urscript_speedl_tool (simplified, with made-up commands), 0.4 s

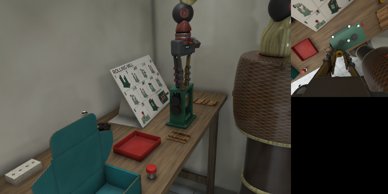R 149 278 963, 1 100 -1, 85 0 53, 26. Camera 490, -2 33 94, 100 5 0

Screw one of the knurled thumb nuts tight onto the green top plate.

speedl(in_tool([0.001, 0.001, -0.001, -0.02, -0.01, 2.15]), a=5)
rq_move(226)
